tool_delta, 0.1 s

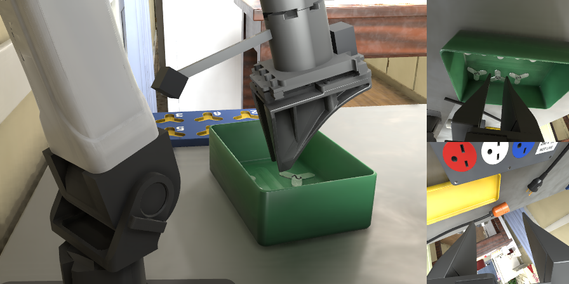R 564 152 569, -43 75 50, -90 -31 -30, 75. L 65 206 464, 24 97 5, -17 0 98, 23. Camera 267, -1 38 93, 100 1 0

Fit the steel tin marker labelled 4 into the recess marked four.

R500500500 L523497518501500499500
